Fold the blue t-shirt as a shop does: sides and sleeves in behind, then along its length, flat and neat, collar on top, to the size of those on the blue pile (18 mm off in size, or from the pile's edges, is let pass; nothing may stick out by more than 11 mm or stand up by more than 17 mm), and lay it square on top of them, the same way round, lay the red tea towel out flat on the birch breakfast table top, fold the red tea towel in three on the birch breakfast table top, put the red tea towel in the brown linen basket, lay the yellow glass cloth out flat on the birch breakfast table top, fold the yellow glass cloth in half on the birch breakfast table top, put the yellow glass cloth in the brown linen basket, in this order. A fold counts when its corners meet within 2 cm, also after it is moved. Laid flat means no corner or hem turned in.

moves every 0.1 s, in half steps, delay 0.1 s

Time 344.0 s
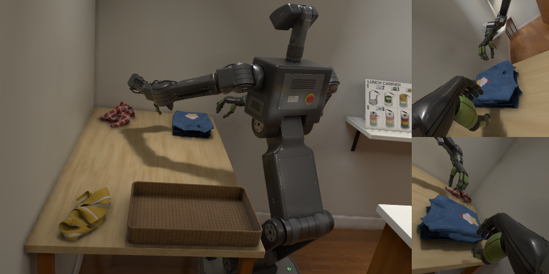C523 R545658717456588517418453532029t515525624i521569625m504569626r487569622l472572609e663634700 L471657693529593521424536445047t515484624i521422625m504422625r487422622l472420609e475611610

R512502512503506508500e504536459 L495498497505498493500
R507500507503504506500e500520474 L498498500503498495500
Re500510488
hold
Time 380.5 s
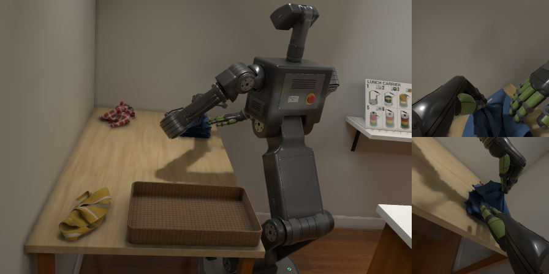C523 R551681704476597506403475504030t555604575i527644597m504653602r482645597l460623585e660624709 L518652703498579561508561421000t515454625i522449626m501449628r487453622l472451609e489635585

R479498495
R479496495
R479498497
R483498496
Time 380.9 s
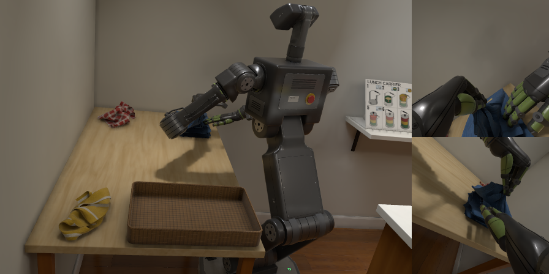C523 R546681704476597506403476504030t555604575i527644597m504653602r482645597l460623585e655625709 L518652703498579561508561421000t515454625i522449626m501449628r487453622l472451609e489635585

R487498496
R494498499m501500500
R498498500 Lt504468484
hold
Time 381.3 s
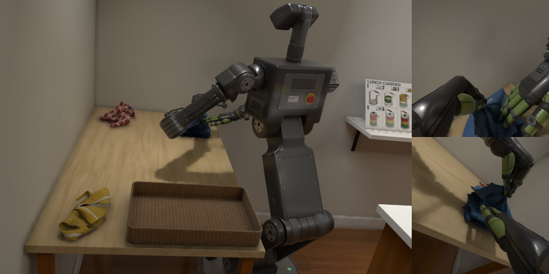C523 R543681704476597506403476505030t555604575i527644597m504653602r482645597l460623585e652625709 L518652703498579561508561421000t515454625i522449626m501449628r487453622l472451609e489635585

hold
R502498498
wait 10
Rm500500499
hold
hold
hold
